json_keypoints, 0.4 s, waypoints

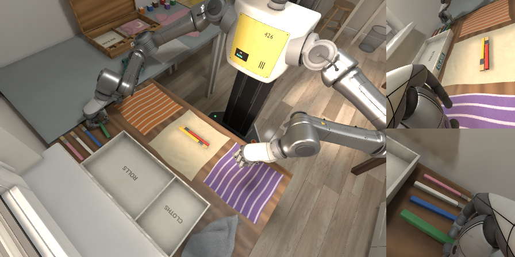R 732 -371 22, 0 0 -100, 97 -25 0, 1, tips 18 39 122, 19 64 124, 7 47 70, -11 46 62. L 497 240 113, 0 0 -100, -58 82 0, 9, tips 17 -32 123, 18 -69 124, 7 -47 80, -11 -44 71. Base. Camera 881 251 774, -46 -32 -83, -64 77 6
{"right": {"points": [731.9, -371.1, 141.6, 722.2, -368.8, 21.6, 742.1, -373.9, 21.7], "thumb": [17.8, 39.2, 122.2], "index": [19.0, 64.5, 123.6], "middle": [7.2, 47.4, 69.9], "ring": [-10.9, 45.7, 61.6]}, "left": {"points": [497.1, 240.0, 233.3, 488.5, 252.0, 113.3, 505.5, 227.9, 113.3], "thumb": [16.6, -32.2, 122.5], "index": [18.1, -69.1, 124.1], "middle": [7.0, -46.7, 79.9], "ring": [-10.8, -43.9, 70.8]}, "base": [0.0, 0.0, 0.000]}

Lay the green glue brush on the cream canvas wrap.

{"right": {"points": [694.4, -358.8, 184.6, 684.3, -357.1, 64.7, 704.0, -360.3, 64.6], "thumb": [17.7, 43.6, 120.9], "index": [18.9, 60.9, 121.8], "middle": [7.2, 47.6, 69.8], "ring": [-10.9, 45.0, 62.0]}, "left": {"points": [497.2, 240.3, 233.2, 488.6, 252.1, 113.2, 505.5, 228.1, 113.2], "thumb": [16.9, -32.9, 122.5], "index": [18.0, -69.1, 124.0], "middle": [7.0, -46.7, 80.0], "ring": [-10.8, -43.8, 70.2]}, "base": [0.0, 0.3, 0.000]}
